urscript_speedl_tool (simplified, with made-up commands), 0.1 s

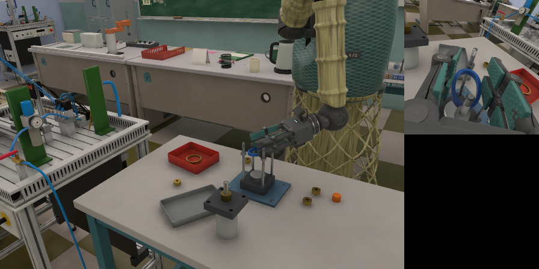R 146 451 878, -95 24 -19, -20 0 98, 40. Base. Camera 607, -2 43 90, 100 5 0

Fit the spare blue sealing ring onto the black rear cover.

speedl(in_tool([-0.078, -0.005, 0.024, 0.00, 0.00, 0.00]), a=5)
rq_move(164)
set_base([0.000, 0.000, 0.00])
